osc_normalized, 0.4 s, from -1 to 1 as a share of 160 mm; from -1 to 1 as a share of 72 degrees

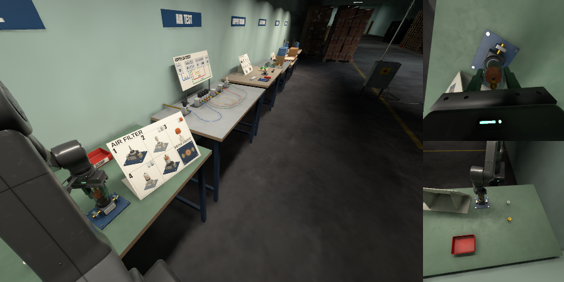R 505 -94 109, 0 0 -100, 73 69 0, 47. Base. Camera -113 -68 677, 51 -63 -58, -77 -63 0

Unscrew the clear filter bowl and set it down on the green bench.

[0.001, 0.001, 0.002, 0.001, 0.000, 0.640, 0.33, 0.000, 0.000, 0.000]
